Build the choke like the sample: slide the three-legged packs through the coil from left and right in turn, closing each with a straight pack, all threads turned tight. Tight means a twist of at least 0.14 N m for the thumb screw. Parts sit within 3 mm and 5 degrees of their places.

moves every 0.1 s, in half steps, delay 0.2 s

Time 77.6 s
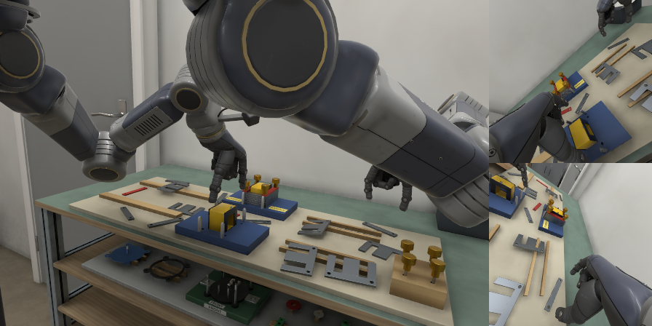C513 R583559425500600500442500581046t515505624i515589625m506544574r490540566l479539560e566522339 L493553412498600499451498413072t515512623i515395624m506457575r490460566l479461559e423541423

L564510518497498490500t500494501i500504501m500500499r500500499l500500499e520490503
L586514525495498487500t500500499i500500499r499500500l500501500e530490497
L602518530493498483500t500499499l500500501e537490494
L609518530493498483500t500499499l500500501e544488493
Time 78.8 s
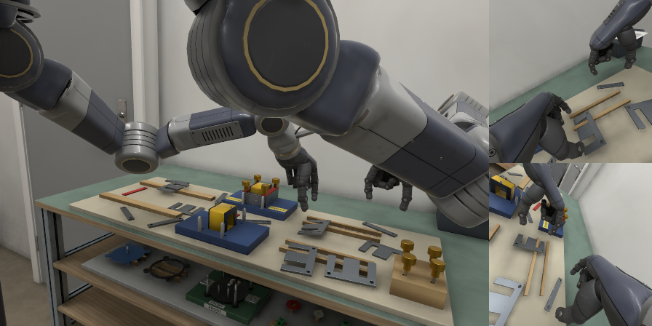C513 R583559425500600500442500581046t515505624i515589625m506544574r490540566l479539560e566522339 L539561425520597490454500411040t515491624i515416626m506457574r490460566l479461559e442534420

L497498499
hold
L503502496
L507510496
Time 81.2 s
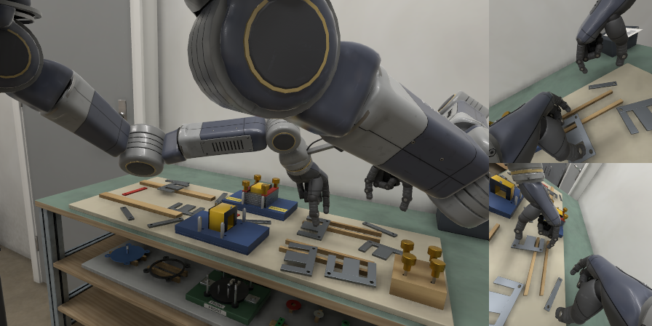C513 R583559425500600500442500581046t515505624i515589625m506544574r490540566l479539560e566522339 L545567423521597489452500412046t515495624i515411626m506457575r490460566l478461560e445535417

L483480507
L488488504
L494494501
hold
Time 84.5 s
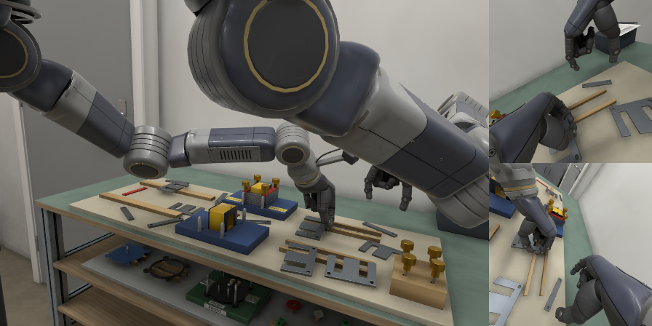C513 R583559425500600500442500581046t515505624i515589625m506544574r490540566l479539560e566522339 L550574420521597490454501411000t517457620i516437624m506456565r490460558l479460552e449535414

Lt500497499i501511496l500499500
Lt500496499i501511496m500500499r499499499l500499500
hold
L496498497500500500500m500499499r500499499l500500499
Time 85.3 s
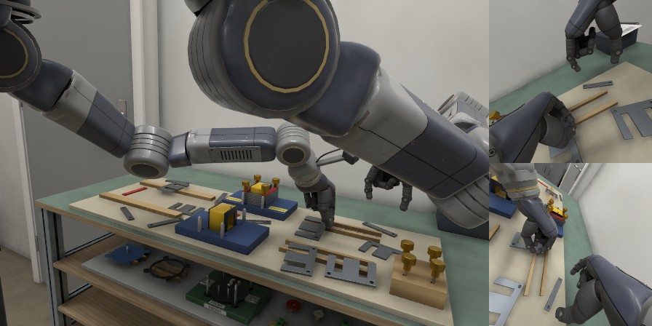C513 R583559425500600500442500581046t515505624i515589625m506544574r490540566l479539560e566522339 L550574421521597490454501411000t516455620i516441623m506455563r490457556l478458551e449535414

Lt500506502i501504499m500501502r500500501l500500501
Lt499522505i499488502m500502504r500502504l501501503
Lt499537505i499473503m500503507r500503508l501502507
Lt499535503i499470502m500501506r500501505l500501504
L498498501i500479499m500500506r500500502
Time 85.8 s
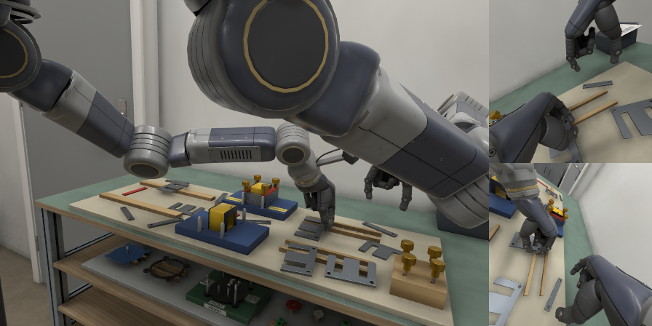C513 R583559425500600500442500581046t515505624i515589625m506544574r490540566l479539560e566522339 L550573420521597490454501411007t516468623i516435625m506457566r490458559l478459553e449535414

Lt500509499i500492499m500499505r500500502l500500502
Li500492499r500501503
Li500492499r500500502
Li500491499r500500502l501500501
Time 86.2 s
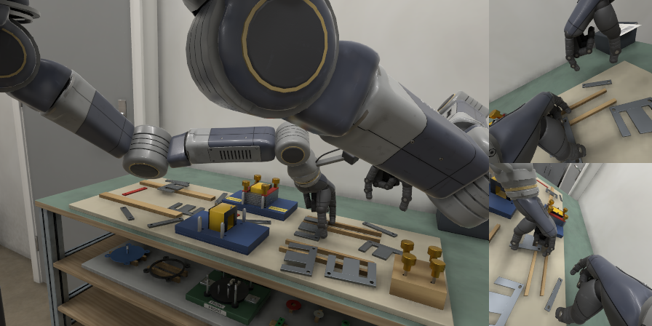C513 R583559425500600500442500581046t515505624i515589625m506544574r490540566l479539560e566522339 L550574420521597490454501411045t515496625i515415626m506457573r490459564l478460557e449535414

Li500490499
L498496501i500490499l500500501
L497494499i500489499l500501501
L498488501i500489499
L497478504
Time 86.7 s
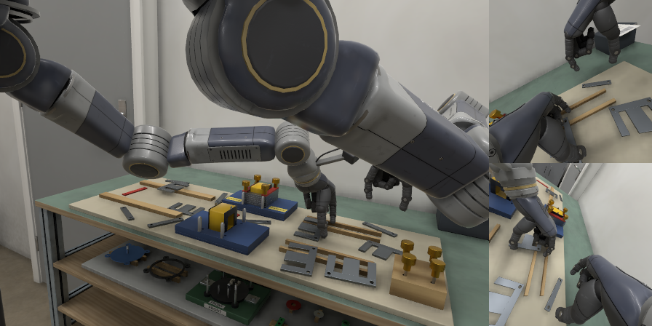C513 R583559425500600500442500581046t515505624i515589625m506544574r490540566l479539560e566522339 L550573420521597490454501411048t515497624i515412625m506457574r490460566l479460559e449535414

L497468504i500493499
L497464499i500504501
L498464496i500507501
L496470497
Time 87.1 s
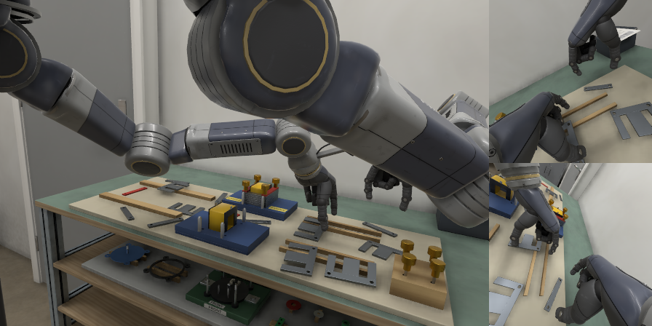C513 R583559425500600500442500581046t515505624i515589625m506544574r490540566l479539560e566522339 L550568420521597490454501411052t515497624i515403624m506457574r490460566l479461560e449534415

L497480499
L498488501
L497492499
L497496499
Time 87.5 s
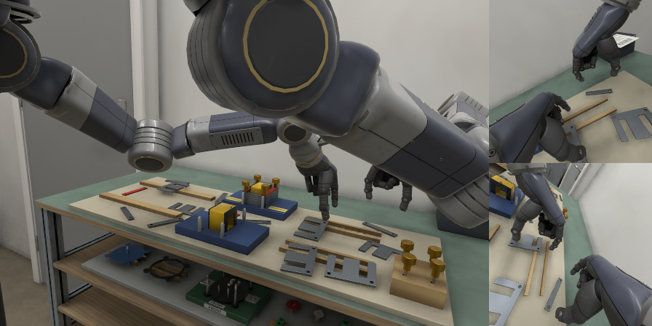C513 R583559425500600500442500581046t515505624i515589625m506544574r490540566l479539560e566522339 L550563420521597490454501411049t515497624i515409625m506457574r490460566l479461560e450532416

hold
hold
L488494502500502500500
L475490504500504500500
L456484510503508501500
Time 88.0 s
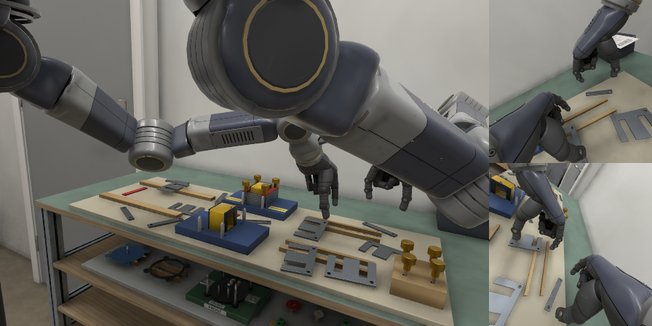C513 R583559425500600500442500581046t515505624i515589625m506544574r490540566l479539560e566522339 L550562420521597490454501411049t515497624i515409625m506457574r490460566l479461560e451531416

R496496500 L435478519505514502500e448510530
R488494502500504500500 L414472525505518502500e428514536
R474492507500508500500 L397470528505520504500e415518532
R456486515500514500500 L391470529505522504500e409518526
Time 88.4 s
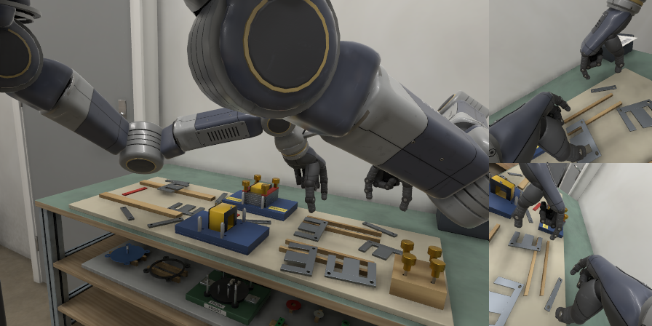C513 R583559425500600500442500581046t515505624i515589625m506544574r490540566l479539560e566522339 L541559423520598491448503414049t515497624i515409625m506457574r490460566l479461560e442534420

R437480522500520500500 L391472529506524503500e406518518
R417478531500528500500 L389476530507524505500e404516510
R400478537502534499500 L387480531506524506500e403514502
R392480539502536499500 L387482531506524506500e403512493
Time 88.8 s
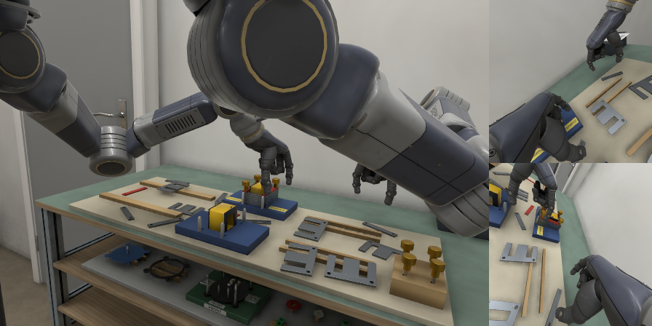C513 R574556428499600500450500587046t515505624i515589625m506544574r490540566l479539560e565525338 L518553429516598493435505424049t515497624i515409625m506457574r490460566l479461560e422538426

R390482540500538500500 L389486530505524504500e404510485
R391484542500538500500 L390488531505524504500
R393488541501538502500 L388490532504524507500
R392492539501538502500 L388492532504524507500
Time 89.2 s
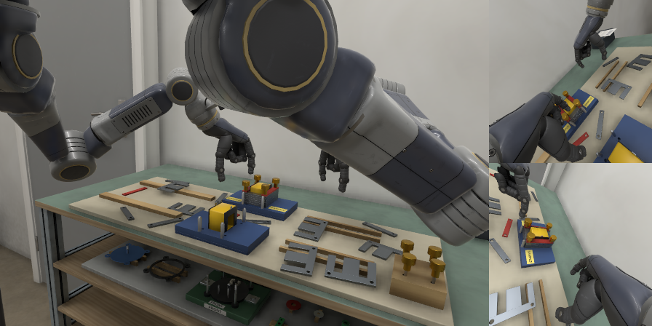C513 R551552437500600500476500597046t515505624i515589625m506544574r490540566l479539560e563528340 L493549436512599495422506438049t515497624i515409625m506457574r490460566l479461560e399542424

R392494539501538502500 L390494531505524504500
R392496539500538500500e458486579 L389496530505524504500e430498462
R392498539500538500500e449480584 L389498530504524507500
R395502540501538502500e436482584 L390498531504524507500
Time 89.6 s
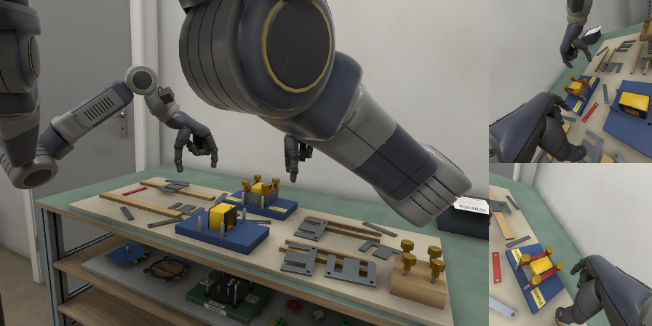C513 R527550447500600500504500600046t515505624i515589625m506544574r490540566l479539560e556528354 L468547444507600497412505453049t515497624i515409625m506457574r490460566l479461560e381544416

R396506539501536502500e425482581 L393500530504524507500
R410508532500532500500e427484568 L407500525503520505500
R431510523500526500500e436488550 L426500519502516504500
R456508515502518499500 L452498512502510504500
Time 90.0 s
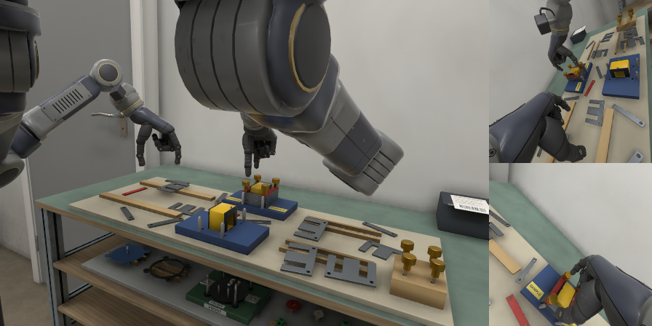C513 R503551456500600500532500595046t515505624i515589625m506544574r490540566l479539560e543523372 L443547451502600499405502470049t515497624i515409625m506457574r490460566l479461560e368542407

R475506509503510501500 L475498504502506504500
R489504501 L489500501
hold
R501498497
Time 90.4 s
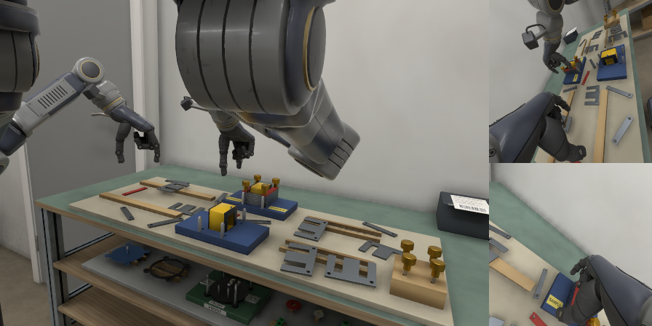C513 R492553461500600500546500589046t515505624i515589625m506544574r490540566l479539560e532522380 L431547454501600500402501479049t515497624i515409625m506457574r490460566l479461560e364541405

hold
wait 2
L504498495
R503498496 L506498494
hold
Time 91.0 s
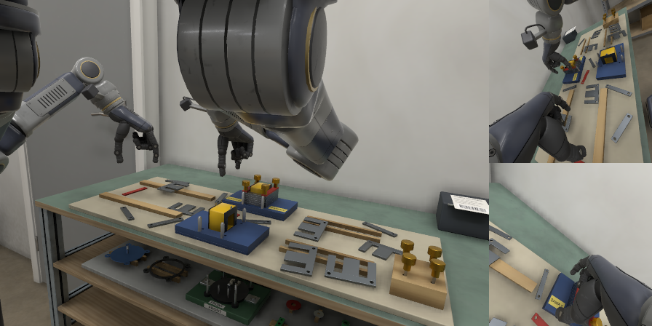C513 R491553461500600500546500589046t515505624i515589625m506544574r490540566l479539560e532522380 L430548454500600500402500479049t515497624i515409625m506457574r490460566l479461560e364541405

hold
hold
B500502500
B500509500
B499521500
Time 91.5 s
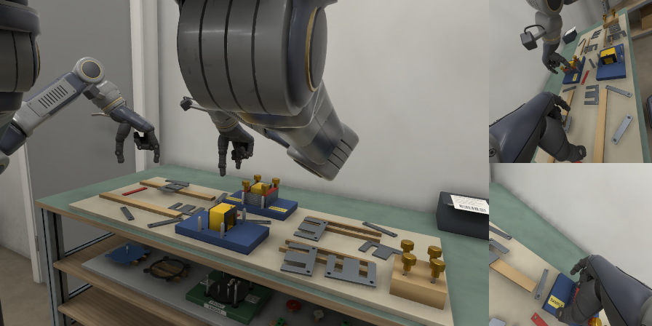C513 R492553461500600500546500589046t515505624i515589625m506544574r490540566l479539560e532522380 L431547454500600500402500479049t515497624i515409625m506457574r490460566l479461560e364541405

B499534500
R492500502499500498500 B499544500
B499550500
B498553500
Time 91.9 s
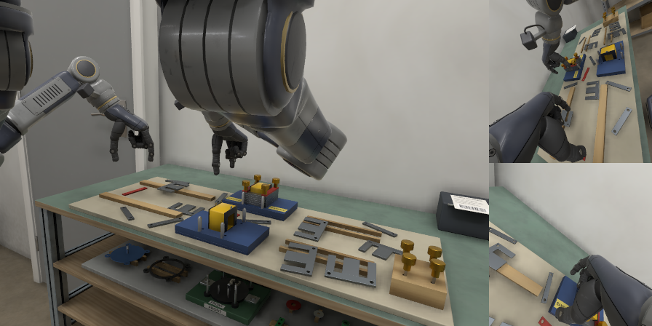C513 R485553464499600501546500589046t515505624i515589625m506544574r490540566l479539560e524522384 L424547457499600500402500479049t515497624i515409625m506457574r490460566l479461560e356541409

R501498497 B498551500
B499546500
B499538500
B499527500
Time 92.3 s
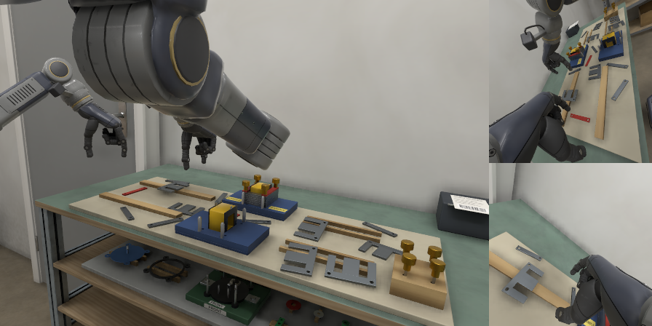C513 R463554475500600500546500589046t515505624i515589625m506544574r490540566l479539560e503522394 L402548468500600500402500479049t515497624i515409625m506457574r490460566l479461560e336541419

B500514500
hold
hold
hold
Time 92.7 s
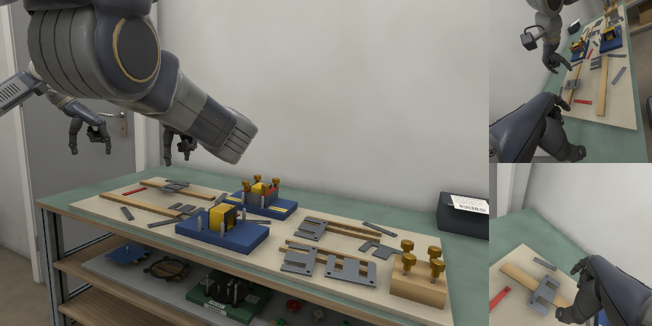C513 R451553481500600500546500589046t515505624i515589625m506544574r490540566l479539560e492522400 L390548474500600500402500479049t515497624i515409625m506457574r490460566l479461560e324541425

hold
hold
hold
hold
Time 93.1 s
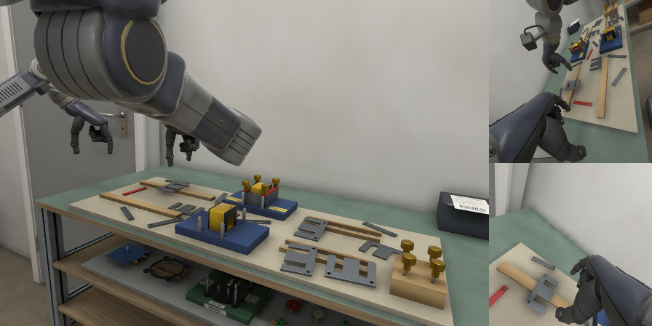C513 R453553480500600500546500589046t515505624i515589625m506544574r490540566l479539560e492522400 L392547474500600500402500479049t515497624i515409625m506457574r490460566l479461560e325541424

hold
hold
hold
hold
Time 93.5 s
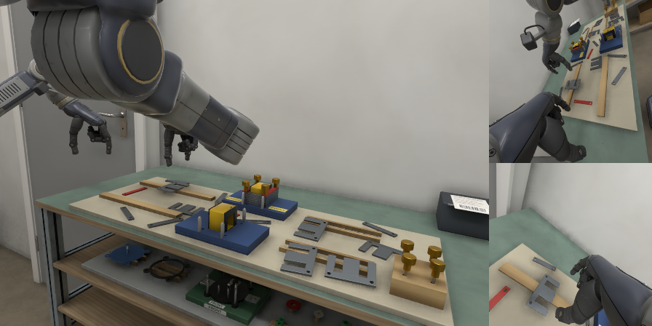C513 R452553480500600500546500589046t515505624i515589625m506544574r490540566l479539560e492522400 L391547474500600500402500479049t515497624i515409625m506457574r490460566l479461560e324541425

hold
hold
R496504500
R488510504
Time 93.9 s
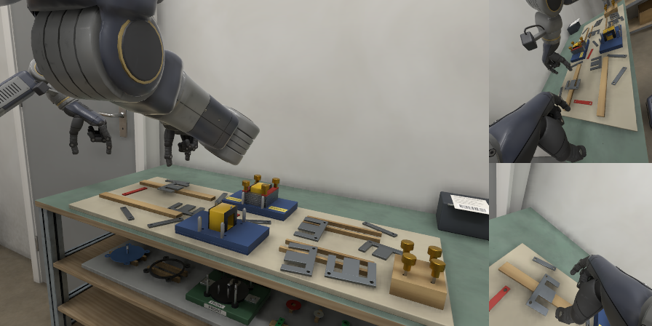C513 R452553480500600500546500589046t515505624i515589625m506544574r490540566l479539560e492522400 L391548474500600500402500479049t515497624i515409625m506457574r490460566l479461560e324541425

R477522508
R468532512
R469534514
R474530511500502500500
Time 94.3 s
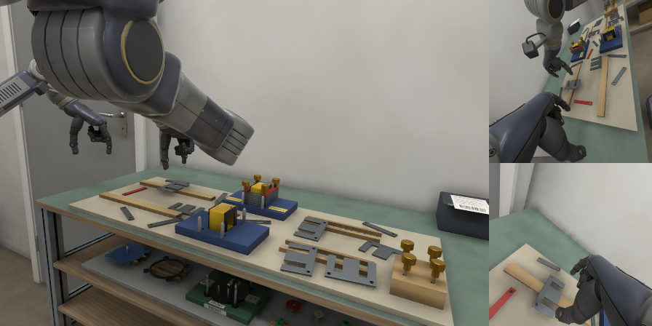C513 R448557482500600500546500589046t515505624i515589625m506544574r490540566l479539560e490522401 L391547474500600500402500479049t515497624i515409625m506457574r490460566l479461560e324541425

R485522506 L501498497
R496518500
R501530497
R503542496
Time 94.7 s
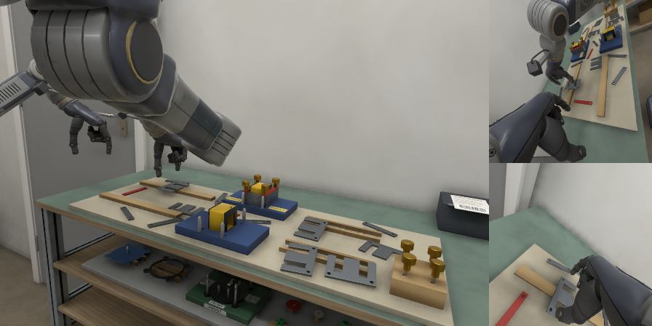C513 R443564485500600500547500588046t515505624i515589625m506544574r490540566l479539560e484524403 L391547474500600500402500479049t515497624i515409625m506457574r490460566l479461560e324541425

R500536496
R500526496
R501516497e500500500
R501510497
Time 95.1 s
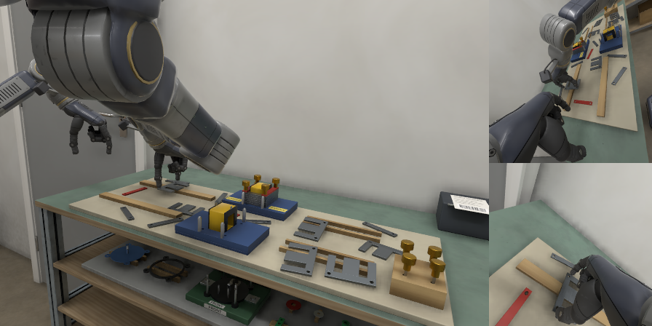C513 R443572485500600500547500589046t515505624i515589625m506544574r490540566l479539560e483527401 L391547474500600500402500479049t515497624i515409625m506457574r490460566l479461560e324541425

R501512497
R501514497i499499501
Rt501501500
hold
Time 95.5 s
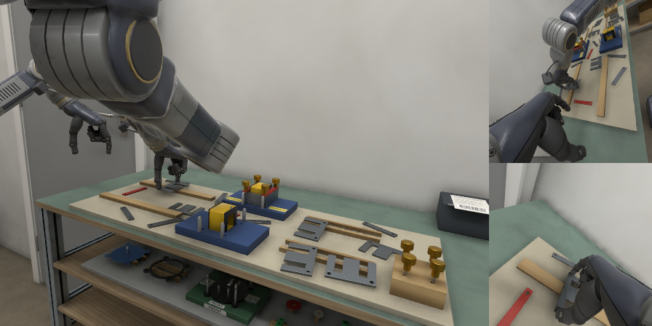C513 R443573485500600500547500588047t514504624i515589625m506544574r490540566l479539560e483527401 L391547474500600500402500479049t515497624i515409625m506457574r490460566l479461560e324541424

Rt501502500
Rt501506501i501495501
Rt500510500i501492500m500500498r500501498l500500498
Rt500511500i501492500m500500497r500500497
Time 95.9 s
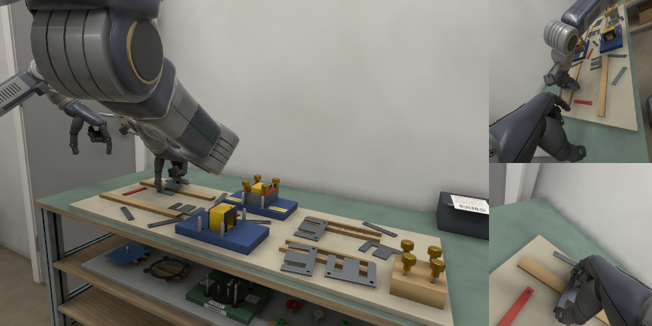C513 R443575485500600499547501588046t515505624i514588626m506544574r490540566l479539560e483528401 L391548474500600500402500479049t515497624i515409625m506457574r490460566l479461560e324541425

Rt501511500i501491500m500500497r500500497l501500497
R501504497t501510500i501491500m500500497r500500497
R501506497t501507500i500494500m500500497r500500497l501501497
Rt501506500i500497500m500500497r500500497
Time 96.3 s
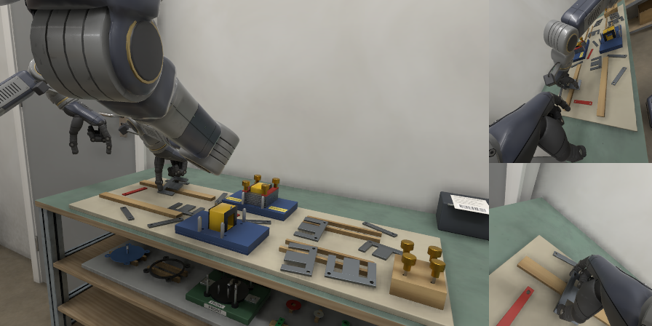C513 R443574485500600500547500588038t515510624i516584626m506544571r490540563l479539557e483528401 L391547474500600500402500479049t515497624i515409625m506457574r490460566l479461560e324541425

Rt501504500i500499500m500500497r500501498l500500498
Rt501503500i500499500m500500499l500500499
Rt501502500i499500500m500500501r500501500l500500501
Rm500500503r500500502
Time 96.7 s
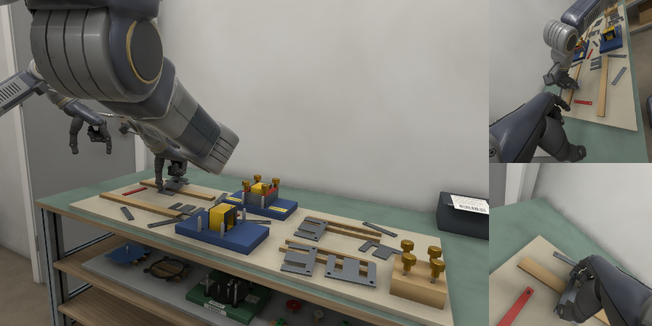C513 R443574485499600499547501588039t514510624i515584626m506544567r490541560l479540554e483527401 L391547474500600500402500479049t515497624i515409625m506457574r490460566l479461560e324541425

Rt501501500l500500502
Ri501500500m500500503r500500502l500499502
R503502496r500500502
Rt501506500i501495500
